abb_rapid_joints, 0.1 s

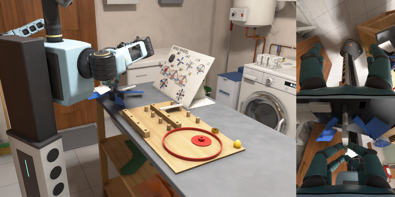R joints 97 4 -107 66 -41 93 -25, 386 37 106, -62 9 -78, -15 -99 0, 5, tips 18 -11 130, 19 11 131, -19 2 129, -19 -8 130. L joints 150 93 -125 119 -80 113 -26, 349 401 216, 0 0 -100, 57 -82 0, 112, tips 19 66 131, 19 -66 131, -19 -66 131, -19 66 131. Torso joints 688. Base. Camera -609 -863 553, 78 50 -37, 54 -84 0
T_ROB_R: MoveAbsJ [96.5,3.8,-107.3,65.7,-41.4,93.3,-24.9], vmax, fine, tool0;
T_ROB_R: g_MoveTo 4.9;
T_ROB_R: Set_thumb [17.6,-10.5,130.3];
T_ROB_R: Set_index [18.6,10.6,130.7];
T_ROB_R: Set_middle [-18.6,1.7,129.2];
T_ROB_R: Set_ring [-18.6,-7.6,129.7];
T_ROB_L: MoveAbsJ [149.6,92.8,-125.0,119.1,-79.9,112.6,-26.0], vmax, fine, tool0;
T_ROB_L: g_MoveTo 111.7;
T_ROB_L: Set_thumb [18.6,66.1,131.1];
T_ROB_L: Set_index [18.6,-66.1,131.0];
T_ROB_L: Set_middle [-18.6,-66.1,131.0];
T_ROB_L: Set_ring [-18.6,66.1,131.0];
Set_torso [688.0];
Set_base [0.0,0.0,0.0];

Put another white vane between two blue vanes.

T_ROB_R: MoveAbsJ [96.2,3.7,-107.5,65.8,-41.7,92.8,-24.9], vmax, fine, tool0;
T_ROB_R: g_MoveTo 0.0;
T_ROB_R: Set_thumb [17.8,15.5,115.2];
T_ROB_R: Set_index [19.6,-29.4,100.6];
T_ROB_R: Set_middle [-18.6,-31.5,101.0];
T_ROB_R: Set_ring [-18.6,26.7,102.9];
T_ROB_L: MoveAbsJ [149.6,93.0,-124.9,119.1,-80.0,112.7,-26.1], vmax, fine, tool0;
Set_base [0.1,0.1,0.0];
